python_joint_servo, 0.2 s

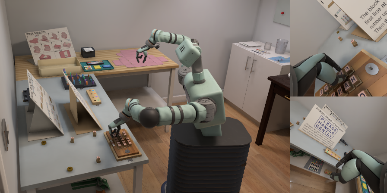R joints 91 132 -50 124 135 -82 48, 398 -400 303, 0 0 -100, 100 0 0, 10, tips 13 23 104, 13 55 105, 5 36 62. L joints 103 52 -90 112 87 -102 143, 554 114 46, 0 0 -100, -92 -39 0, 4, tips 13 -27 104, 13 -49 106, 5 -37 56. Torso joints 141. Base. Camera 504 1485 970, -7 -89 -44, -100 5 5
right.servo_j([1.587, 2.304, -0.872, 2.161, 2.359, -1.423, 0.839])
right.gripper.move(0.010)
right.move_thumb(0.013, 0.023, 0.104)
right.move_index(0.013, 0.055, 0.105)
right.move_middle(0.005, 0.036, 0.062)
left.servo_j([1.798, 0.901, -1.576, 1.951, 1.512, -1.783, 2.504])
left.gripper.move(0.004)
left.move_thumb(0.013, -0.027, 0.104)
left.move_index(0.013, -0.049, 0.106)
left.move_middle(0.005, -0.037, 0.056)
torso.move(0.141)
base.move(0.000, 0.000, 0.000)

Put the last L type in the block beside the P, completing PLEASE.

right.servo_j([1.587, 2.305, -0.871, 2.162, 2.360, -1.423, 0.839])
right.gripper.move(0.011)
right.move_index(0.012, 0.055, 0.105)
left.servo_j([1.796, 0.894, -1.580, 1.949, 1.511, -1.789, 2.511])
left.gripper.move(0.000)
left.move_thumb(0.015, -0.034, 0.103)
left.move_index(0.015, -0.042, 0.104)
left.move_middle(0.005, -0.037, 0.055)
